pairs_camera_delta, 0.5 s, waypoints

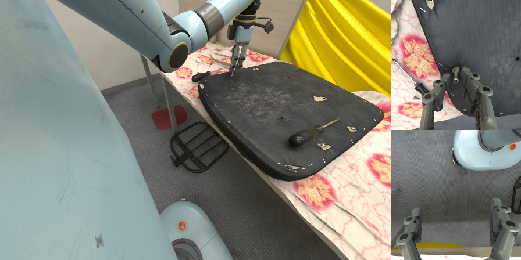R 253 379 159, 0 62 78, -55 -65 52, 104. L 159 -260 539, 0 62 78, 8 78 -62, 19. Camera 1104, 0 -62 -78

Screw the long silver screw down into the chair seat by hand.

R: position x=+0 y=+0 z=+0 | L: position x=+0 y=+0 z=+2 rotation rx=+0.0 ry=-17.7 rz=-22.5 grip=+1
